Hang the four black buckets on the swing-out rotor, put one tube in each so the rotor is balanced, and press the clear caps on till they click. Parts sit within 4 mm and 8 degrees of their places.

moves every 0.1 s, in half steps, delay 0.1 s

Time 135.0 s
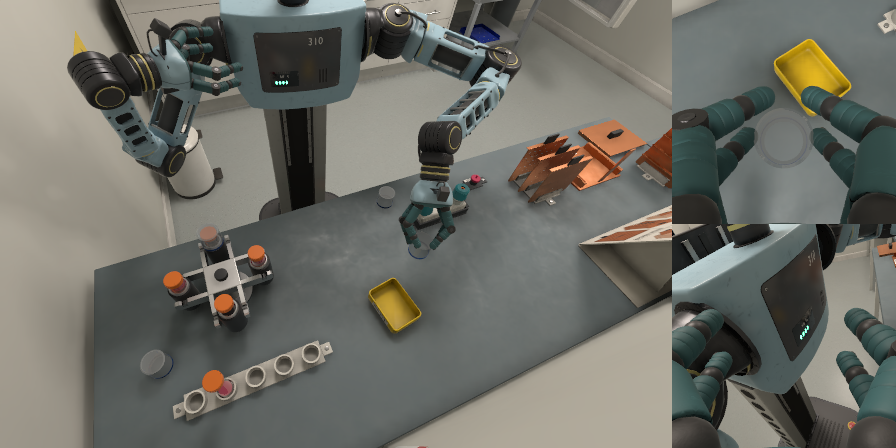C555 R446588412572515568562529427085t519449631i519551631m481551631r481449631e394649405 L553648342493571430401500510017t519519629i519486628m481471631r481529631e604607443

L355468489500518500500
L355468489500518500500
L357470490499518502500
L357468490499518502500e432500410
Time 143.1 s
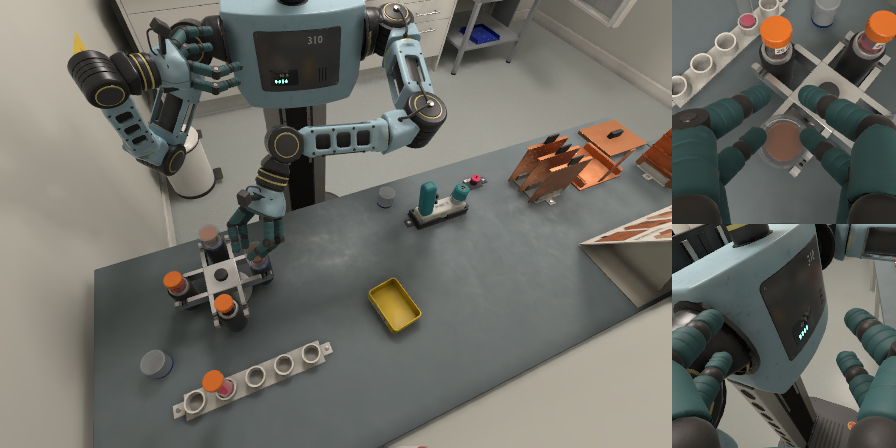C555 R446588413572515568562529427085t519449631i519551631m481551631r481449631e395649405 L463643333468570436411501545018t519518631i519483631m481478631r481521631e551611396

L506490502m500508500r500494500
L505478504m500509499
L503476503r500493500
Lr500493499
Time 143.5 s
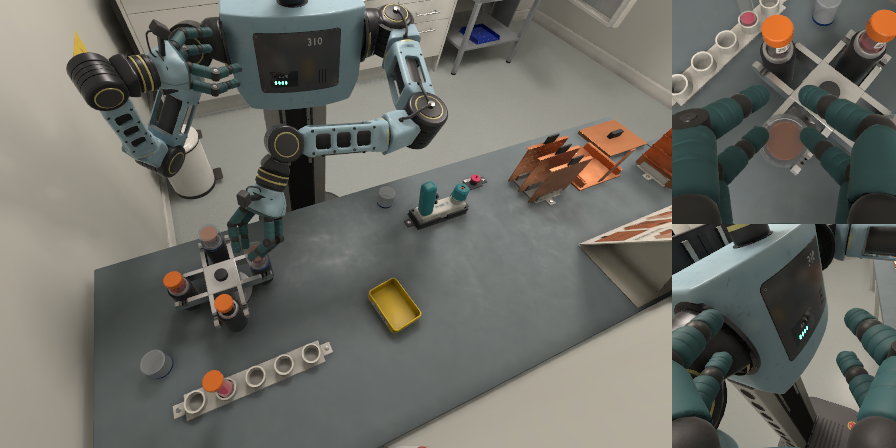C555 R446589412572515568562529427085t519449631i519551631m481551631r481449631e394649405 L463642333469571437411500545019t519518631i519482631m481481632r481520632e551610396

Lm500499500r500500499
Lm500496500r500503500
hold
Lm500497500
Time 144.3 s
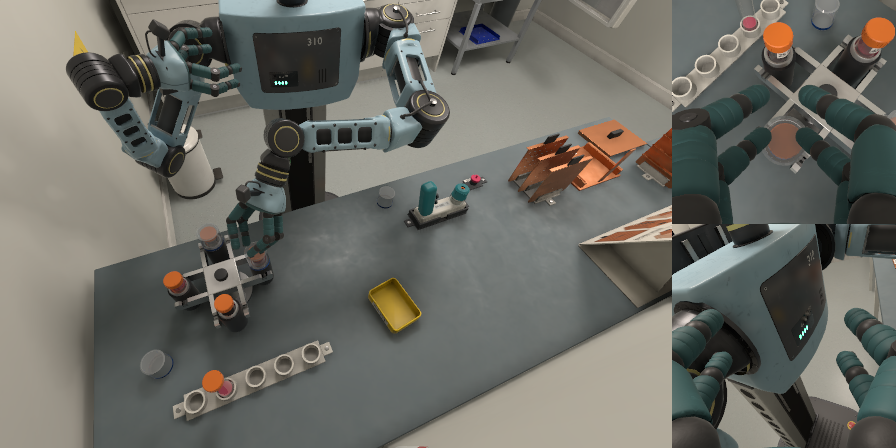C555 R446589411572515568562529427085t519449631i519551631m481551631r481449631e394649405 L464639333468571437411500545019t519518631i519482631m481482631r481518631e552609396

R481544415499534515500e411464547 L585450477500492500500
R478550405498542518500e412458550 L611456469498490499500
R478552401497544520500e422456547 L625466465498488499500
R476554398496546522500e435458539 L632476464498488499500
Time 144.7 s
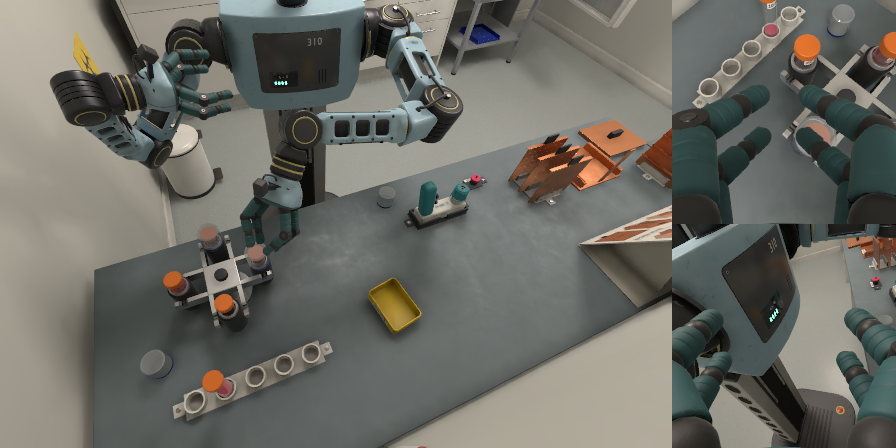C555 R443595399580520556549532419085t519449631i519551631m481551631r481449631e384645411 L474632330470571436409500542019t519518631i519482631m481482631r481518631e559606397

R476554398496546522500e454468528 L634482462499486502500
R476554398496548522500e470478519 L634484462499486502500
R476554398496548522500e481484512 L634486462500486500500
R476554398496548522500e485488507 L634486462498488499500
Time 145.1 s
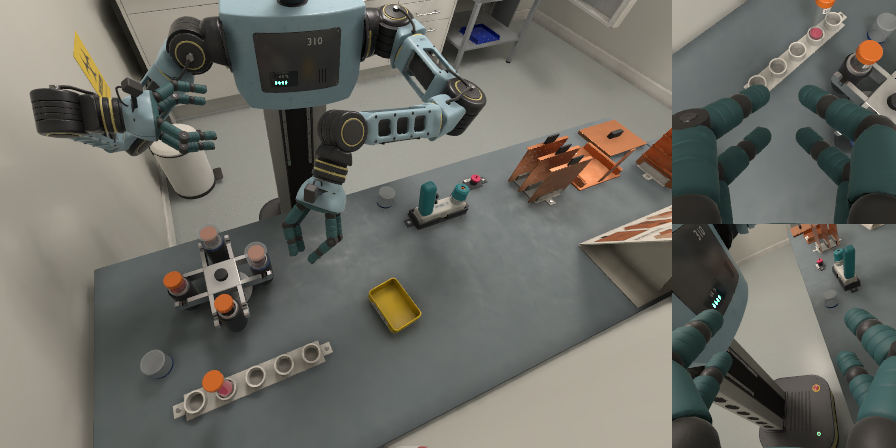C555 R439605379590531532520536409085t519449631i519551631m481551631r481449631e375640416 L498628323475570433406500535019t519518631i519482631m481482631r481518631e574605404

R476554398496548522500e487488506 L634486462498488499500
R476554398495548521500e489488502 L636488463498488499500
R477552397495548521500 L634486462500486500500
R479552397496548522500 L634488462500486500500
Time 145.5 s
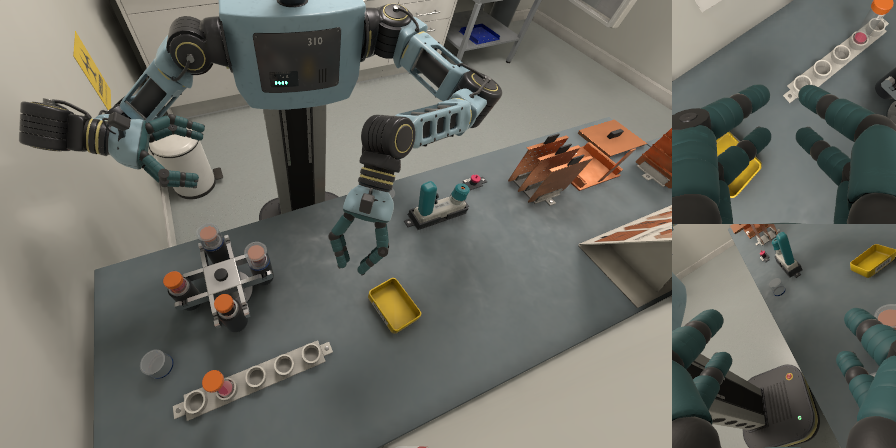C555 R436613364591540512496535407085t519449631i519551631m481551631r481449631e374638417 L517626318479570432405500530019t519518631i519482631m481482631r481518631e581604409

R479552397497548520500 L629486465499486502500
R479554397497550520500 L612488470
R477552397495550520500 L591490477498494499500
R476552398495548521500 L560494487
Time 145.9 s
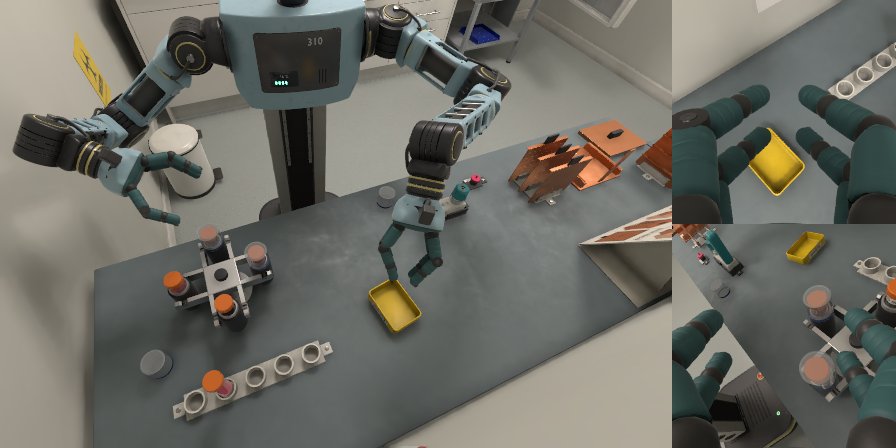C555 R433622347586550489469532411085t519449631i519551631m481551631r481449631e372636416 L537624312483570430403500523019t519518631i519482631m481482631r481518631e587603413

R476552398495548521500
R477552397496548522500
R479552397497550520500
R479552397495550520500
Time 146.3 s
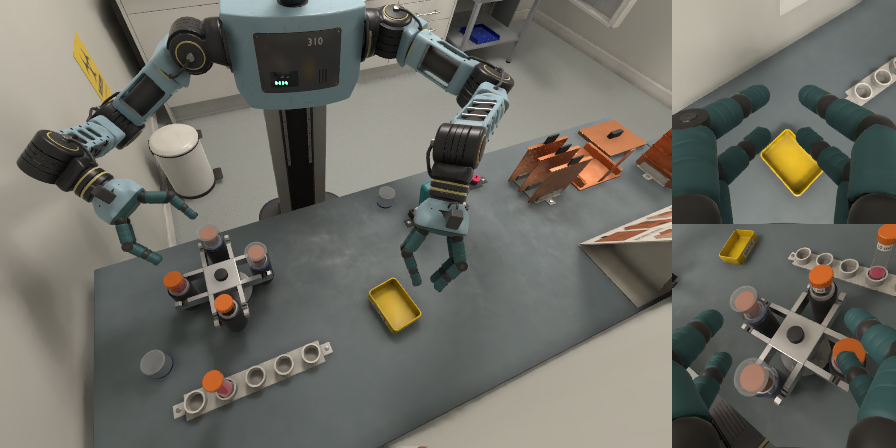C555 R428632328572560465441525423085t519449631i519551631m481551631r481449631e371633413 L545624310484569430402500522019t519518631i519482631m481482631r481518631e588603415

R479552397495548520500e515496463
R479550397495548521500e524500455
R480550395495548521500
R482552396495548521500
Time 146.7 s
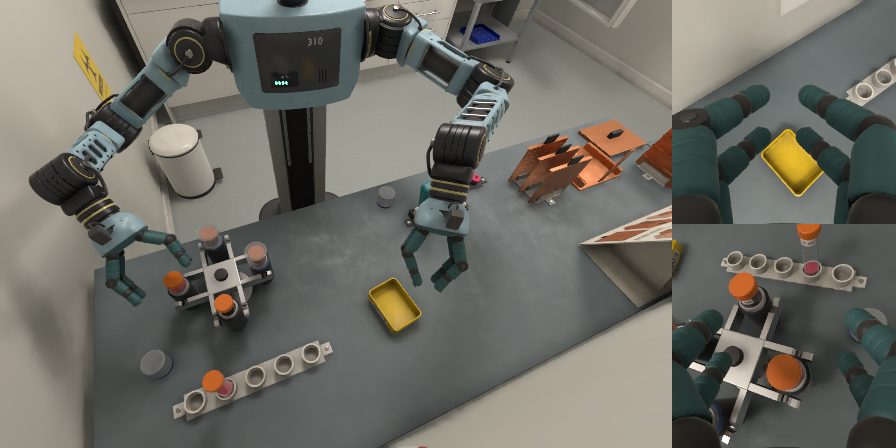C555 R424641311554566448421517441085t519449631i519551631m481551631r481449631e374632407 L545624310485569430402500522019t519518631i519482631m481482631r481518631e588603415

R483554398495548520500
R483558398495548520500
R485560404495546520500
R488560419494538517500
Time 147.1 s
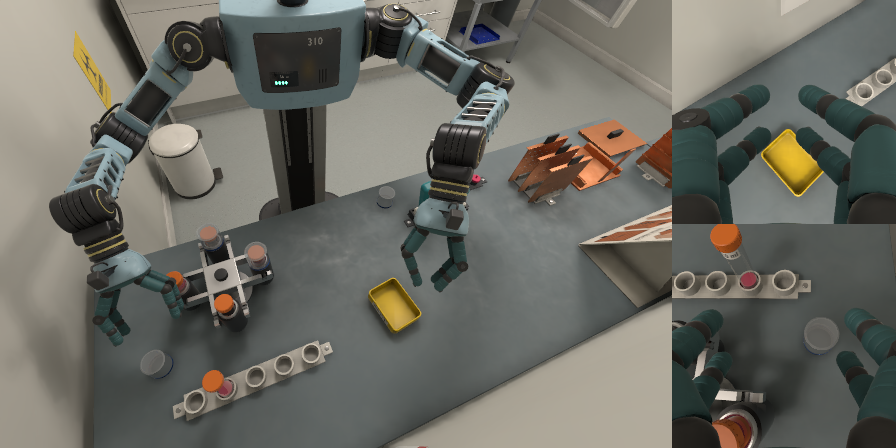C555 R421650296534570437409508460085t519449631i519551631m481551631r481449631e379633400 L545624310485569430402500522019t519518631i519482631m481482631r481518631e588603415

R492554440495526513500
R496538465
hold
R502506494
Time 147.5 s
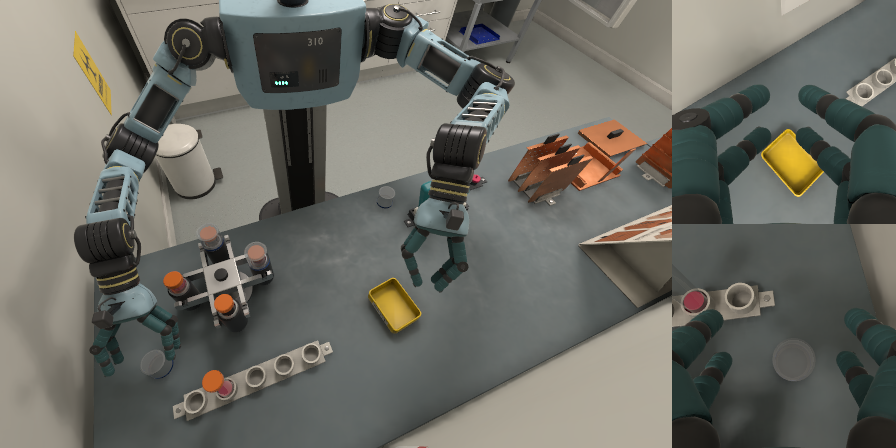C555 R419660284518571432403500475085t519449631i519551631m481551631r481449631e387635394 L545624310484569430402500522019t519518631i519482631m481482631r481518631e588603415

hold
hold
R502498501500502500500
hold
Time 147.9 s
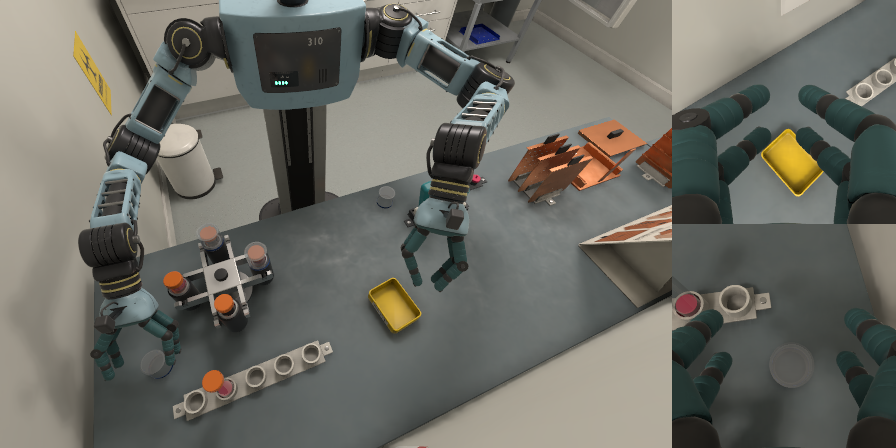C555 R419660283517571431403500476085t519449631i519551631m481551631r481449631e388635394 L545624310484569430402500522019t519518631i519482631m481482631r481518631e588603415

hold
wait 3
R499496502 L499498502
hold
R497496501
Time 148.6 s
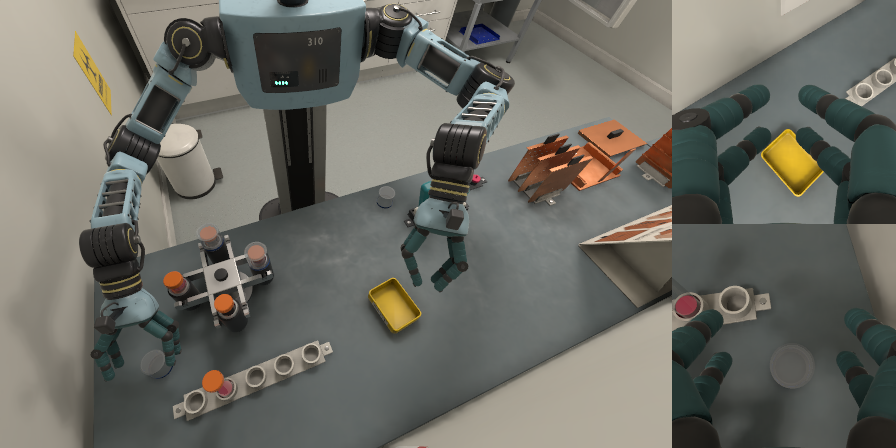C555 R419660283516571431403500477085t519449631i519551631m481551631r481449631e388635393 L545624310484569430402500522019t519518631i519482631m481482631r481518631e588603415

hold
hold
hold
R497514503t500507500i500494500m500494500r500506500
R493530502498500499500t500513500i500488500m500488500r500512500e507514505
